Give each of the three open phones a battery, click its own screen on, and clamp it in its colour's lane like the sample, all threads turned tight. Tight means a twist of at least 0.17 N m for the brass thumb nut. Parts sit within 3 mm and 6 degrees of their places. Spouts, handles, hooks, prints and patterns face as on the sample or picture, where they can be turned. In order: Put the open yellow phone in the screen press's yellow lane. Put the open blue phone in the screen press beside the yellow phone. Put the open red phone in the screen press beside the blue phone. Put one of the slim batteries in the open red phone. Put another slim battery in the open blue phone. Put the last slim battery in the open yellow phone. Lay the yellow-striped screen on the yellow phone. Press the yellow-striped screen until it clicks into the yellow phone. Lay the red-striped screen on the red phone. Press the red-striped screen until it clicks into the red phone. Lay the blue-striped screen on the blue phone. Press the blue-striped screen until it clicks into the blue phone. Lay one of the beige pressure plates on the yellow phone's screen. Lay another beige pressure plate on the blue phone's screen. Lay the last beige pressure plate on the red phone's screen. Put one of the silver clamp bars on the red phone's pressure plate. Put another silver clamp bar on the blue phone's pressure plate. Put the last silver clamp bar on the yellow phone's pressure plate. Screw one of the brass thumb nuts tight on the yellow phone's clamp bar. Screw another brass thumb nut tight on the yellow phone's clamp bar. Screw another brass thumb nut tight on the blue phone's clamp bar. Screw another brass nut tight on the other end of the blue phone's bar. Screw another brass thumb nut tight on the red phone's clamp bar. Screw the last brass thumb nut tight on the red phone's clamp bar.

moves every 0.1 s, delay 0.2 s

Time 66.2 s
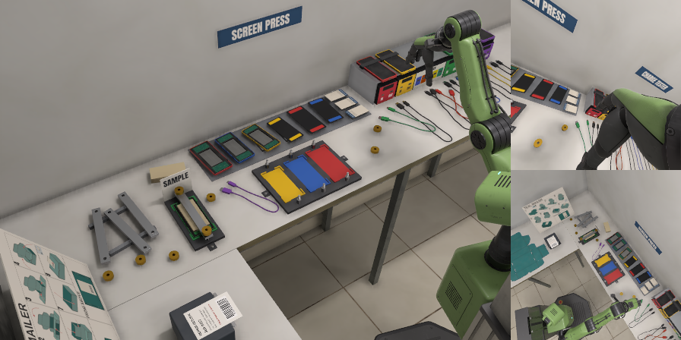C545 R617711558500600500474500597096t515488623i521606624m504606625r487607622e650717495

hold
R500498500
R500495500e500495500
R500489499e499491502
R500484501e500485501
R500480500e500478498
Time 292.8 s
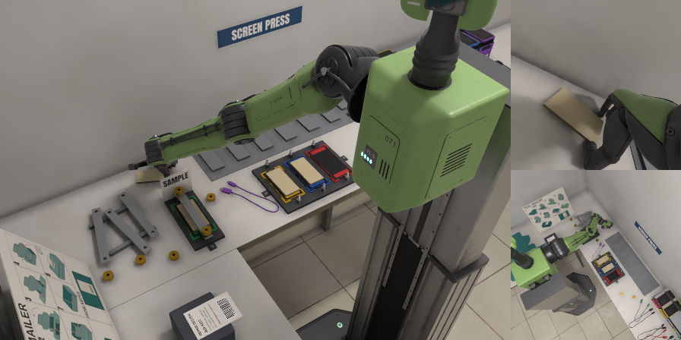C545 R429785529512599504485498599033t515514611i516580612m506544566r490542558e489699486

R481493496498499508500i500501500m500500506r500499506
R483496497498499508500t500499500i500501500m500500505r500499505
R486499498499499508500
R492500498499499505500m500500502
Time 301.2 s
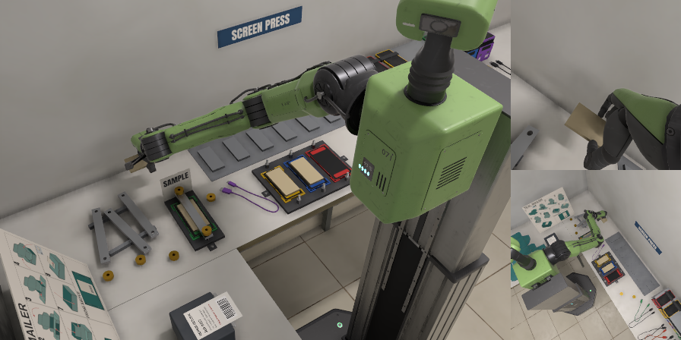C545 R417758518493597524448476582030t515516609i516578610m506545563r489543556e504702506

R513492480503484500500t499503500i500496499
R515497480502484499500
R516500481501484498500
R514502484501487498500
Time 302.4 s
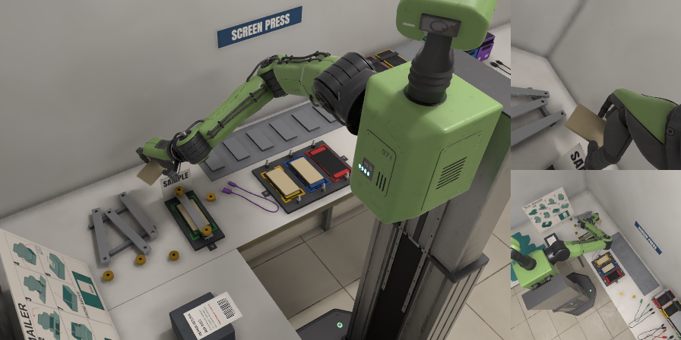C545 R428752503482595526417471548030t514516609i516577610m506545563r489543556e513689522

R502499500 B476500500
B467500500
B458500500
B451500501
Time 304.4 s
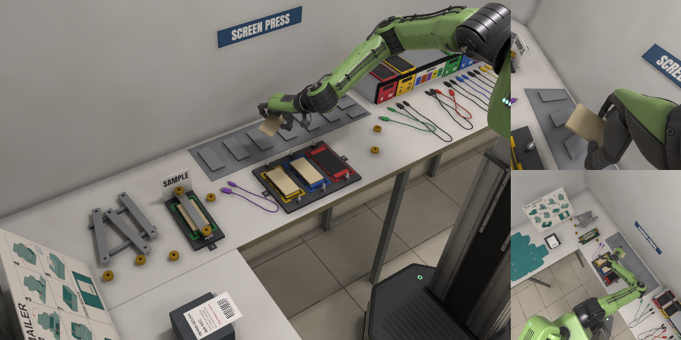C545 R513752552482595525417471548030t514516609i516577610m506545563r489543556e598689571

hold
R505501497500497499500
R512503494500493499500
R516506491499488497500
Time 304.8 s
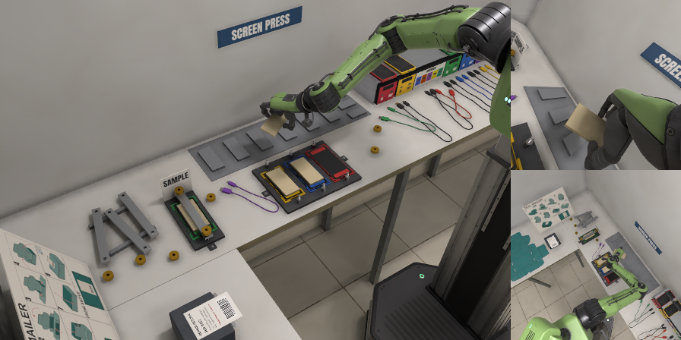C545 R513753552482595526417471548030t514516609i516577610m506545563r489543556e599689572

R519510488499485495500
R520513487499484494500
R521514488499484493500
R522515490499485493500
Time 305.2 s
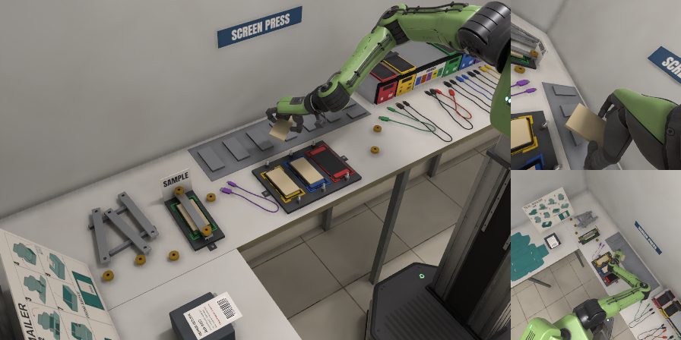C545 R519754550482596523410474536030t514516609i516577610m506545563r489543556e600683576

R521515491499485493500
R521514492499485492500
R521514493499485492500
R521513493498485492500
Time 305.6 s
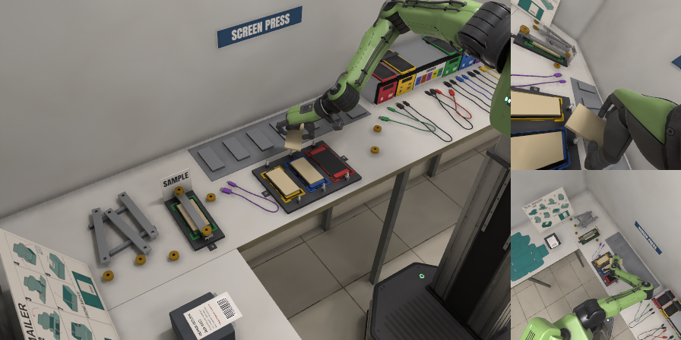C545 R528761544487598518402484514030t514516609i516577610m506545563r489543556e601676579

R521512494498485492500
R521511495498485492500
R521510496498485493500
R521510496498485493500e495489500
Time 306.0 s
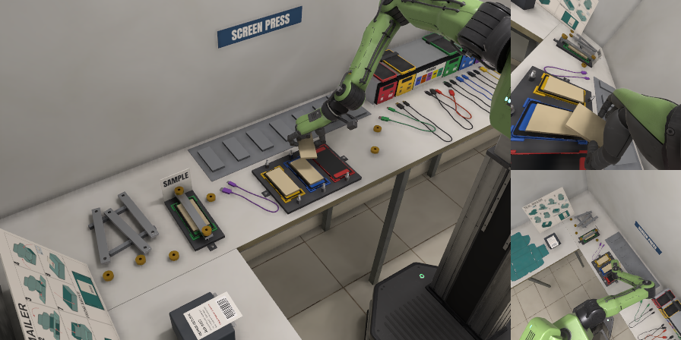C545 R538768540496599513401497488030t514516609i516577610m506545563r489543556e599671580

R521509497498485492500
R521508497498485492500
R521506497498485493500
R517505498498488494500
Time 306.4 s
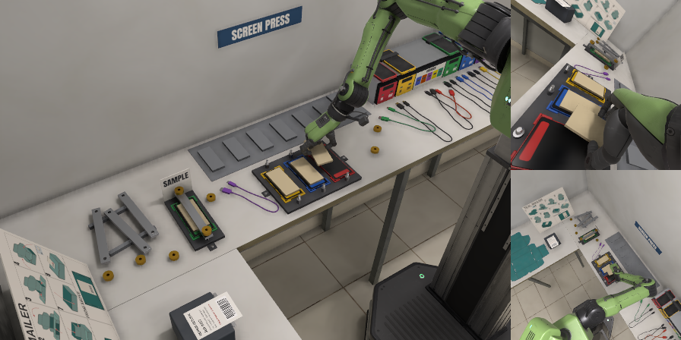C545 R547772539503599510405506468030t514516609i516577610m506545563r489543556e597666581

R512503499498492496500
R507501499499496498500
hold
hold
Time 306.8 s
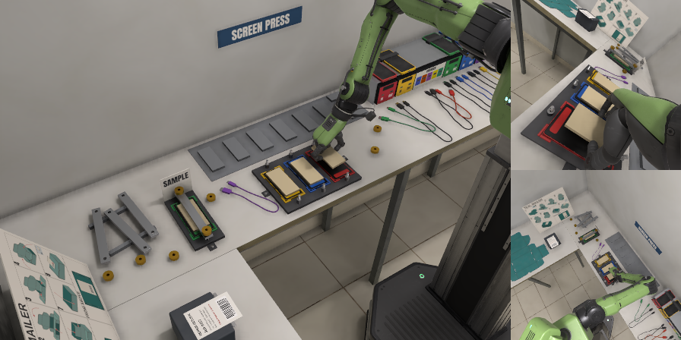C545 R555774538510599508414513450030t514516609i516577610m506545563r489543556e595663580

hold
hold
hold
R501504502498501502500
R502509503497502505500
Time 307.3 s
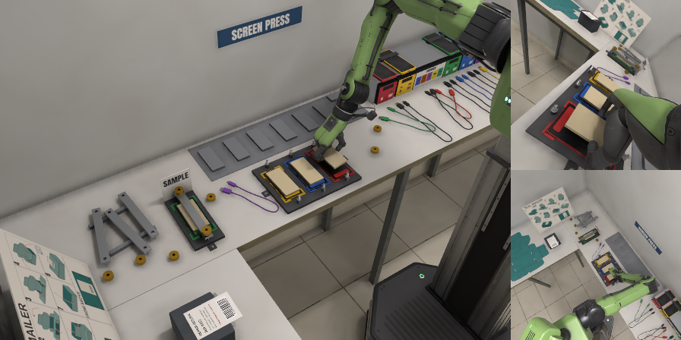C545 R556774537511599508416514448030t514516609i516577610m506545563r489543556e595663580

R502510502497501505500
R502509501497500505500
R501508499497500504500
R500506499498501503500
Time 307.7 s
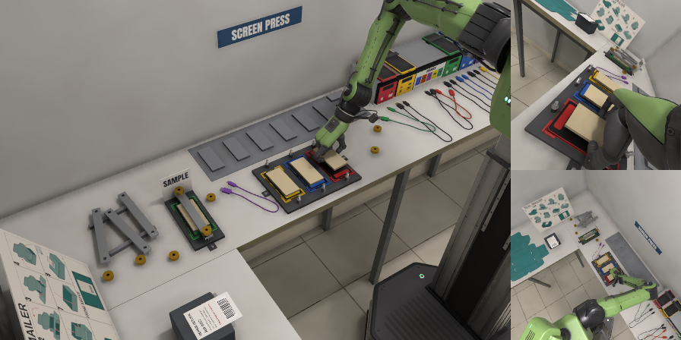C545 R556777538507600505414509449030t514516609i516577610m506545563r489543556e604669582

R500504500498500502500
R500503500
hold
Rt501503499i500498499
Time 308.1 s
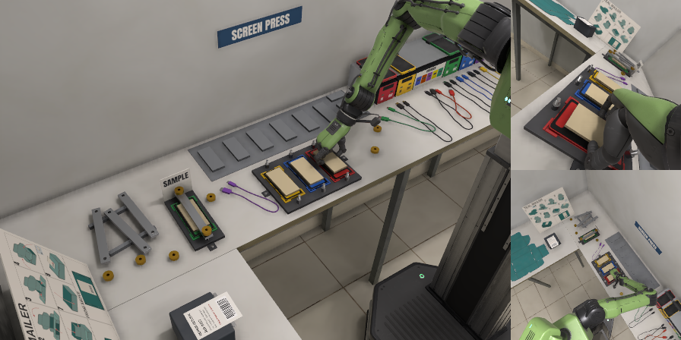C545 R556780538502600501414503449030t514516609i516577610m506545563r489543556e610675582

Rt500501500i500499500
Rt500500501i500500501
hold
hold
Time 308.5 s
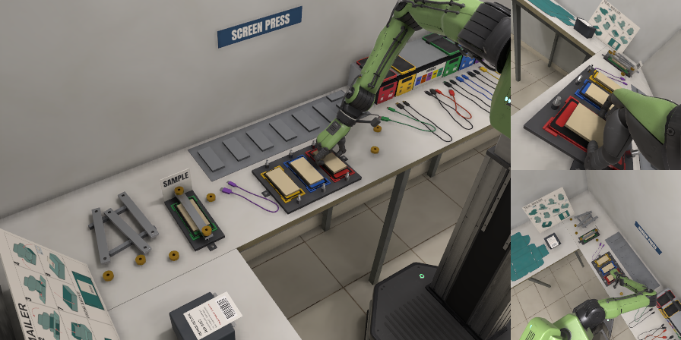C545 R556781538501600500414501449030t515516609i516577610m506545563r489543556e611676582

hold
Rt500498504i500502504
Rt499497504
Rt498497504i500502503
Rt500499501
Rt499499503i500505505
Ri500506506
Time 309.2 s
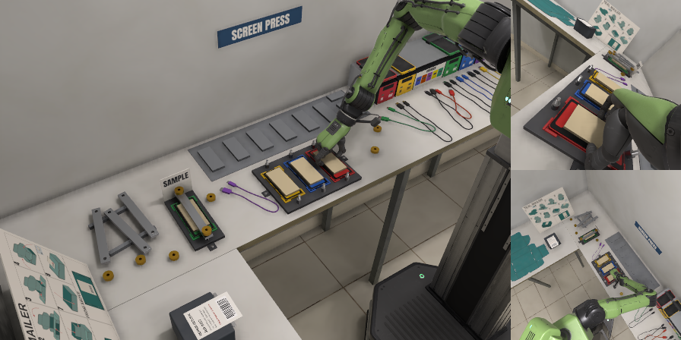C545 R556781538501600500414501449033t514513613i515578614m506545563r489543556e611676582

R500500501499500499500t499499503i500507506
R501500502499500498500t500499502i500509505
R501499502499499496500i500511504
R501496502498499495500i501512504
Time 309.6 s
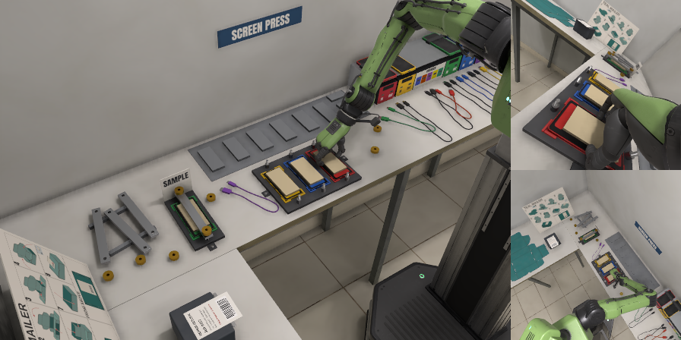C545 R556780538501600500414501449033t513512616i515576617m506545563r489543556e611676582

R500494502496498494500t501499500i501513503
R500493502494498493500i501512501
R500494501494498494500t501498500i499500498m500499505r500498504
Rt501498500i499496497m500498507r501497506
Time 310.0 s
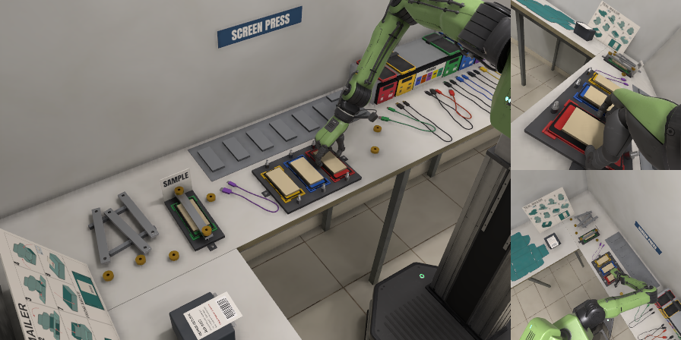C545 R556779538506600496415503448038t513512618i516584621m506545563r489543556e606671582

Rt501498500i499496498m500499509r501498508
Rm500500506
Rt500498500m500501505r500500504
hold
